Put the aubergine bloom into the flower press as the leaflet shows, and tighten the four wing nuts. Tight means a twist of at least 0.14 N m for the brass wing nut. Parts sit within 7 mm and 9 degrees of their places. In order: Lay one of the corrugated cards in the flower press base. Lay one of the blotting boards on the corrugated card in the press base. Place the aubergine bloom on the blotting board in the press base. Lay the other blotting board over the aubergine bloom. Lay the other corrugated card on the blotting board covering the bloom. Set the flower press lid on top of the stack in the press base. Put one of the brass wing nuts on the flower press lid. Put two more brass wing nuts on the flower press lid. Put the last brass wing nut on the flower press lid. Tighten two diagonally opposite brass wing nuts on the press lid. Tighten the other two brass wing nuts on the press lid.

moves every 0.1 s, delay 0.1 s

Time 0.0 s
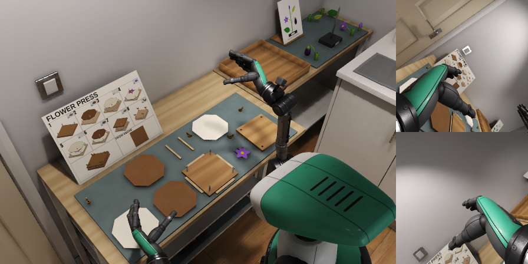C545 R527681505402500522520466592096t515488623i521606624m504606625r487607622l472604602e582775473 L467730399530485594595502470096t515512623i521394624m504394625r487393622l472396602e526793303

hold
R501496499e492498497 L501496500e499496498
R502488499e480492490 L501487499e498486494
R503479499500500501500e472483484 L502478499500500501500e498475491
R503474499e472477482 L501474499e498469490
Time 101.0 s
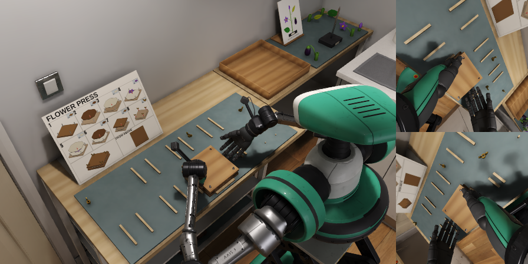C545 R521759481418530452502586551030t555604575i527643597m505653602r483645597l460623585e631762513 L507757470554529579550414498029t556396574i527357597m504347602r483355597l460377585e499736348

R502502500 L501502499
R504500502m500492508 L499500497r500504505
R505498504 L496499495r500502503
R507496506m500495505r500497502 L494496494m500505505r500502502
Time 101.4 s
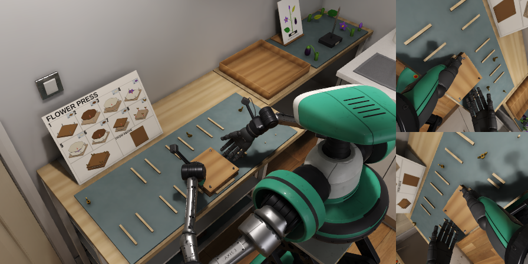C545 R522760482417529452501587550028t555604575i527643597m505650606r482643601l460623585e634762514 L506758469555528579550413497028t556396574i527357597m504350606r483358601l460377585e499734346

R507493506m499496504r500501498e510495505 L493493493m500504504r500499498
R507487507m499502498r500504496 L493486494m500499499r500497496
R506480507m500507493r500504496 L493481495m500494494r500496496
R504477506m500507493 L494477496m500493493
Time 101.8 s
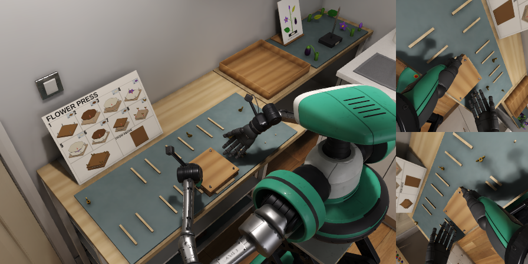C545 R525756485417527451500587549027t555604575i527643597m504647609r482644598l460623585e636759516 L504754467555527579549413496026t556396574i527357597m504353609r483357599l460377585e499728343

R502476504m500505495 L496477497
R500481502m500502498r501499500 L497481498m500498498
R500487502r501499500 L498487499
R500494501r500503496 L499493499m500500499
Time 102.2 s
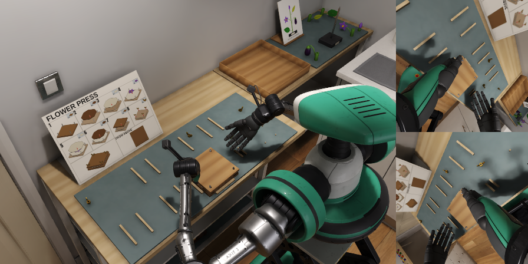C545 R525747486417527451500587549030t555604575i527643597m504654602r483641603l460623585e633757518 L502746466555527579549413496029t556396574i527357597m504346602r483355598l460377585e499725343

Lm500499498
Lm500500499
hold
hold
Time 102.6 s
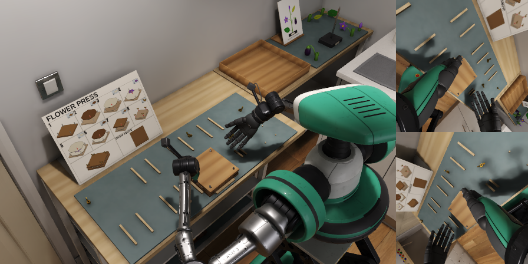C545 R525746487417527451500587549030t555604575i527643597m504654602r483642602l460623585e633757518 L502745465556527579549413495029t556396574i527357597m504347602r483355598l460377585e499725343

B500504500
B500513500
B499527500
B499539500
B499546500
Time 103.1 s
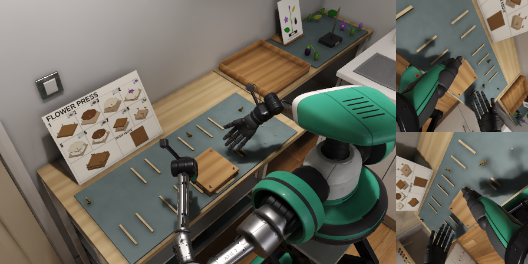C545 R522746483417527451499587549030t555604575i527643597m504654602r483642602l460623585e627757511 L498745462555527579549413496029t556396574i527357597m504347602r483355598l460377585e492725336

B499545500
B499538500
B500525499
hold
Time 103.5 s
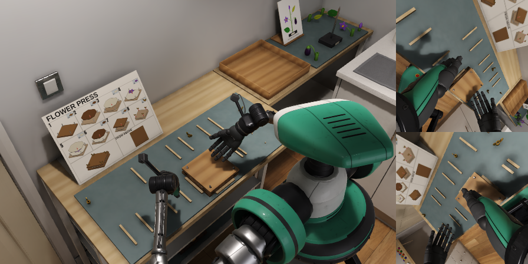C545 R507747469417528451500587549030t555604575i527643597m504654602r483642602l460623585e615757500 L484745448556526579548413495029t556396574i527357597m504347602r483355598l460377585e481725326

L504499504
hold
hold
hold
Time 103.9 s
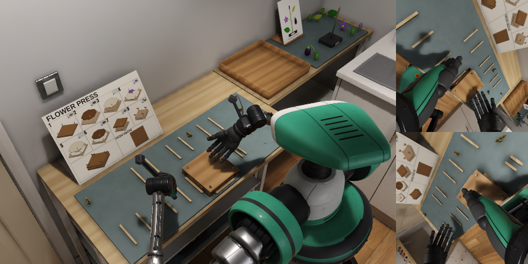C545 R508746470417527451500587549030t555604575i527643597m504654602r483642602l460623585e616757501 L485745449556527579549413495029t556396574i527357597m504347602r483355598l460377585e481725326

hold
hold
hold
hold
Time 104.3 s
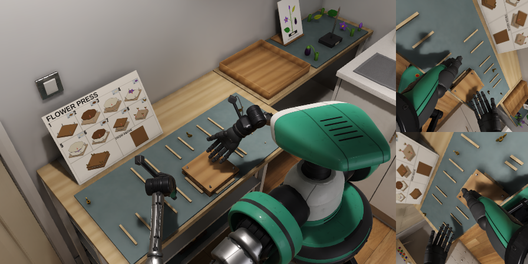C545 R507746469417527451500587549030t555604575i527643597m504654602r483642602l460623585e615757500 L484745448556527579548413495029t556396574i527357597m504347602r483355598l460377585e481725326

hold
hold
Lt504502501i499502502m500502502
Lt520521513i496510511m500523518r500511510l500502502
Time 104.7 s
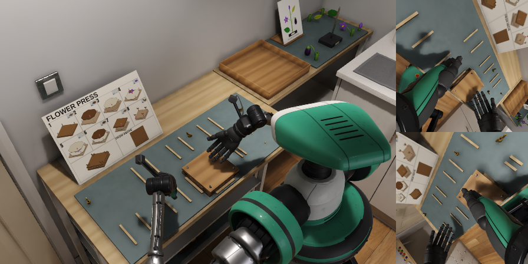C545 R507746469417527451500587549030t555604575i527643597m504654602r483642602l460623585e615757500 L484745448556527579548413495029t556397574i527357597m504347602r483355598l460377585e481725326

Lt520550532i491523520m500576520r502550523l502521515
Lt495577544i490532522m501601483r505591502l512564513
Lt451588537i493523514m502576453r507586463l518578480
Lt443567517i497515507m502530456r506548448l513554458
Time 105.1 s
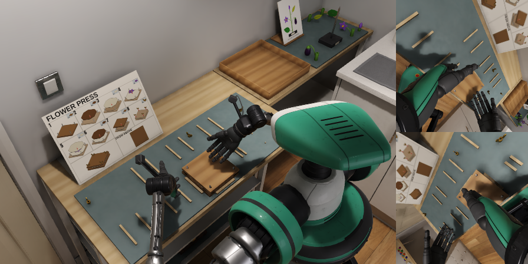C545 R507746469417527451500587549030t555604575i527643597m504654602r483642602l460623585e615757500 L484745448556527579549413495030t569459615i517385620m505443606r486433613l469426603e481725326

Lt463536502
Lt487516497m500501495l504500486
Lt492506498m500500498r500500496l501500496
Rt504498501i499498502m500498502
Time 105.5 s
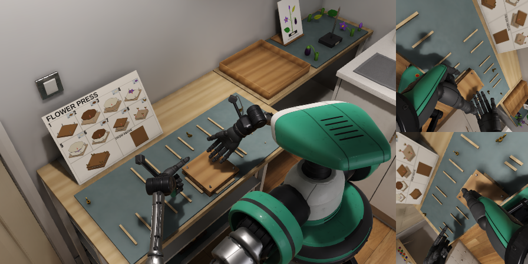C545 R507746469417527451500587549030t555604575i527643597m504654602r483642602l460623585e615757500 L484745448556527579549413495071t521511624i515394624m506457575r490460568l479461561e481725326

Rt520479513i496489511m499477516r500492506l500497503
Rt520450531i492478519m499425519r502448520l502479515
Rt496423544i491470521m501400484r505410497l511437514
Rt452411536i493479513m503424454r507416456l517423481
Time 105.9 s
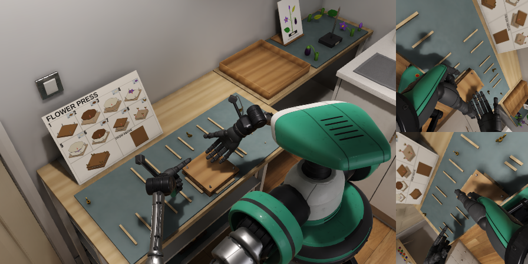C545 R507746469417527451500587549027t576570597i520627612m503597625r484605622l462608597e615757500 L484745448556527579549413495072t515512623i515394624m506456574r490460566l479461560e481725326

Rt443432518i497484508m502469456r506457448l513445460
Rt459463502l510482464
Rt483485497m500499494l504499485
Rt493498499r500500495l501500495 Lt500497501i500501500
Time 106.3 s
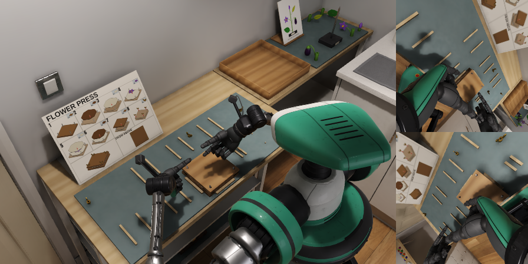C545 R507746469417527451500587549069t520491624i516607623m506544575r490540570l478539563e615757500 L484745448556527579549413495072t515512623i515394624m506456574r490460566l479461560e481725326

R501500501501499500500t496508501i499494502 L498500500499500501500t500491502i500506502
R502501504502498499500t498511501i499489502 L494501500498500502500t500486501i500511501
R504503508505496498500t500512499i500488501 L488503500496501504500t500488501i500515500
R505506513508493497500t500510495i500489497 L481506499494502505500i500512495
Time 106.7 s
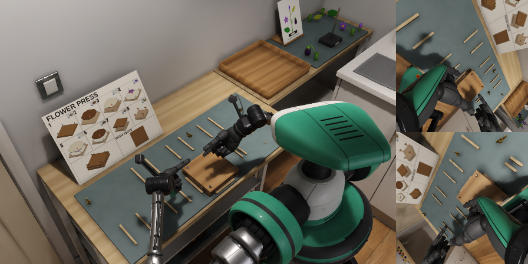C545 R508747470418529450499586551056t515499625i515597626m506544574r490540566l479539560e616756501 L483745448555529578550414497057t514502625i515404626m506456574r490460566l479461560e480726327

R507508517511490496500t500510488i500490491 L475508500492502507500i500511488
R509508520513488495500t501511484i501488484 L470510500490502509500t500499497i501511484
R510509521514487495500t501509487i501489485 L467510500489503511500t500495493i501510488
R510509522515487495500t501511493i501490492 L466510499489503511500t500491486i501510495
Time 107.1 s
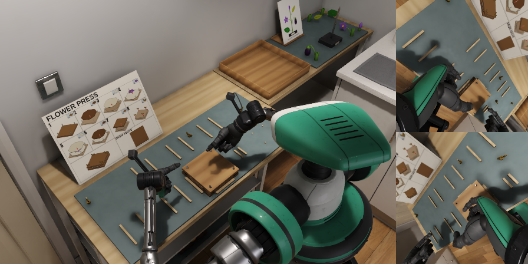C545 R511750477428542445496577563033t516514611i516580613m506544574r490540566l479539560e620752504 L472749448554544572559419505041t515495624i516422610m506456574r490460566l479461560e477731334

R510510522515487495500t501511498i501490498 L466510499489503511500t501490484i501509499
R510509522515487495500t500503499i500498499 L467510499489502511500t501490488i501505499
R510510521514487495500t500506498i501494497m500500498r500500498l500501498 L467510500489502511500t501490495i500503500
R510509521514487495500t500499500i500497500m501500500r499500500l501500500 L467510500489502511500t501490498
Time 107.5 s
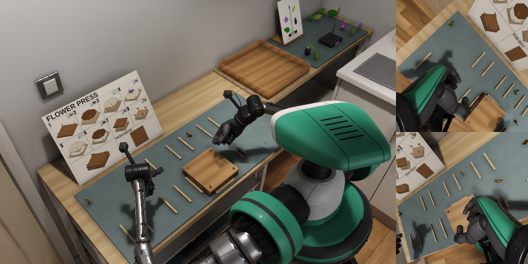C545 R516755486442558443488563576019t517523606i517571607m506544574r490540566l479539560e624747507 L458754447549562562570430514023t516482607i517431607m506456574r490460566l479461560e474734343

R510509521515488495500t500500501i500497501m500500501l500500501 L466509500489502510500t500498499i501506498m500500499r500500499l500500499
R510509522515488495500t500499501i500500501r500500501l500500501 L466510499489502510500t500502500i500501500m500500501r500499500l501500500
R509509522515487495500t500508497i501493497m500500498r500501498l500500498 L466510499489503511500t501498500m500500501l500500501
R509509522514487495500t500502500i500499500m500500501r501500500l501500500 L466510499489503511500l500500501
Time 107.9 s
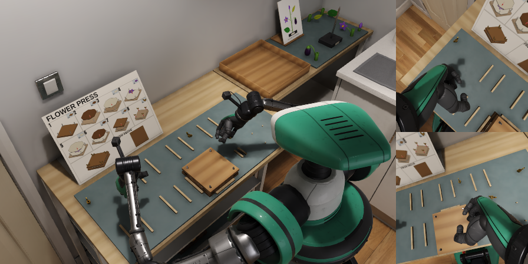C545 R521760495456573447477548584016t517524607i517568607m506543574r490540566l478539560e627743509 L444759446541576550580443521017t516478606i517434607m506457574r490460566l479461559e471735352

R510509521514487495500t500503499i500497499m501500500r500500499l501500500 L467510500489502511500t500498499i500502499m500500499
R510509521514488495500t500498501i499503501m500500501r500500501l500500501 L467510500489502511500t500499500i500499500m500500499
R510509521515488495500i500502501 L466510500489502511500i500499500
R510509521515487495500 L466510499489502511500
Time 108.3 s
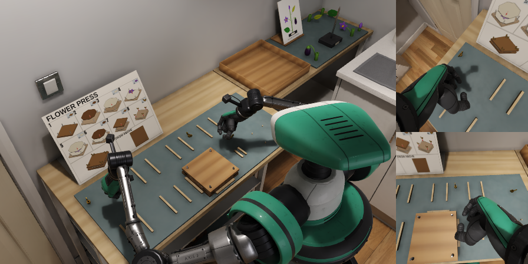C545 R525764504471585456464533587012t517528606i518566607m506543574r490540566l479539559e630740510 L430763445531588535588459525014t517474606i517433608m506456574r490459566l479461560e470735360

R510510521515487495500 L467510499489503511500m500500501
R509510521515487495500 L467510500489503511500
R509512521514487495500 L468512500490502511500
R510515521514488495500 L469516500491502511500
